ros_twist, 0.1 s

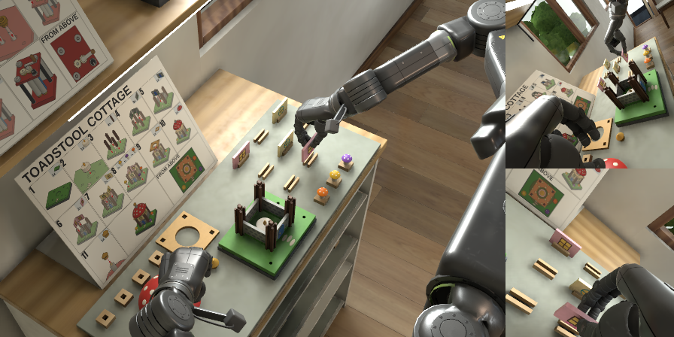R 468 -226 948, 0 0 -100, 100 0 0, 2, tips 15 38 124, 24 55 125, 6 55 125, -10 40 61, -21 40 55. L 429 253 1042, 13 -28 -95, -40 86 -31, 21, tips 15 -29 125, 24 -65 126, 7 -65 125, -10 -40 66, -22 -39 60. Base. Camera 41 686 2014, 35 -55 -76, -84 -54 0

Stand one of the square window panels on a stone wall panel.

right_twist: {linear: {x: 0.014, y: 0.196, z: 0.118}, angular: {x: 0.00, y: 0.00, z: 0.00}}
right_gripper: {position: 0.000}
right_thumb: {thumb_x: 0.000, thumb_y: 0.000, thumb_z: 0.000}
right_index: {index_x: 0.000, index_y: 0.000, index_z: 0.000}
right_middle: {middle_x: 0.000, middle_y: 0.000, middle_z: 0.000}
right_ring: {ring_x: 0.000, ring_y: 0.011, ring_z: -0.018}
right_little: {little_x: -0.006, little_y: -0.002, little_z: -0.020}
left_twist: {linear: {x: 0.000, y: 0.000, z: 0.000}, angular: {x: 0.00, y: 0.00, z: 0.00}}
left_gripper: {position: 0.021}
left_thumb: {thumb_x: 0.000, thumb_y: 0.000, thumb_z: 0.000}
left_index: {index_x: 0.000, index_y: 0.000, index_z: 0.000}
left_middle: {middle_x: 0.000, middle_y: 0.000, middle_z: 0.000}
left_ring: {ring_x: 0.000, ring_y: 0.000, ring_z: 0.000}
left_little: {little_x: 0.000, little_y: 0.000, little_z: 0.000}
cmd_vel: {linear: {x: 0.000, y: 0.000}, angular: {z: 0.00}}
